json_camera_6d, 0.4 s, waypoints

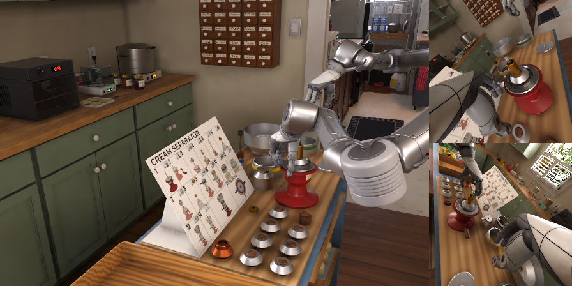R 396 -125 1463, 2 94 35, -97 11 -23, 30, tips 15 28 134, 26 74 135, 7 74 136, -11 43 71. L 219 76 1217, 2 93 36, 26 35 -90, 68, tips 12 -9 134, 25 -93 135, 7 -93 135, -11 -43 71. Base. Camera 679, -2 -93 -35
{"right": {"position": [0.396, -0.125, 1.463], "rotation": [0.257, 0.336, -0.906, -0.966, 0.111, -0.233], "gripper": 0.030, "thumb": [0.015, 0.028, 0.134], "index": [0.026, 0.074, 0.135], "middle": [0.007, 0.074, 0.136], "ring": [-0.011, 0.043, 0.071]}, "left": {"position": [0.219, 0.076, 1.217], "rotation": [0.966, -0.112, 0.231, 0.256, 0.345, -0.903], "gripper": 0.068, "thumb": [0.012, -0.009, 0.134], "index": [0.025, -0.093, 0.135], "middle": [0.007, -0.093, 0.135], "ring": [-0.011, -0.043, 0.071]}, "base": [0.000, 0.000, 0.000]}

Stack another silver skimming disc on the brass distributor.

{"right": {"position": [0.396, -0.125, 1.464], "rotation": [0.257, 0.336, -0.906, -0.966, 0.111, -0.233], "gripper": 0.030, "thumb": [0.015, 0.028, 0.134], "index": [0.026, 0.074, 0.135], "middle": [0.007, 0.074, 0.135], "ring": [-0.011, 0.044, 0.071]}, "left": {"position": [0.198, 0.182, 1.222], "rotation": [0.966, -0.113, 0.232, 0.258, 0.352, -0.900], "gripper": 0.068, "thumb": [0.012, -0.009, 0.134], "index": [0.025, -0.093, 0.135], "middle": [0.007, -0.093, 0.135], "ring": [-0.011, -0.043, 0.071]}, "base": [0.000, 0.000, 0.001]}
